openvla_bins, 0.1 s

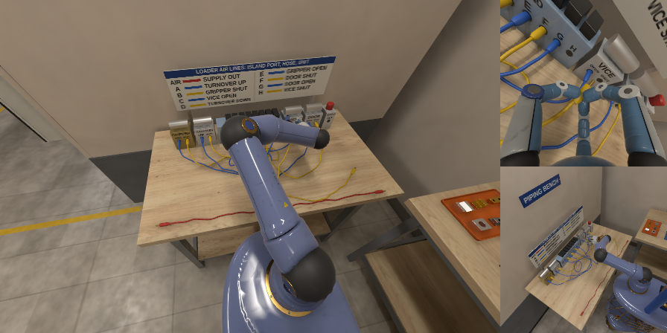R 201 -172 891, -14 -30 94, 93 -36 3, 8, tips 0 -14 132, 6 4 128, -12 7 133. Base. Head -12 52. Camera 710, 0 -62 -79

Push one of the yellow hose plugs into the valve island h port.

117 129 137 114 120 120 0 128 128 128 128 128 128 127 128 128 128 128 128 128 128
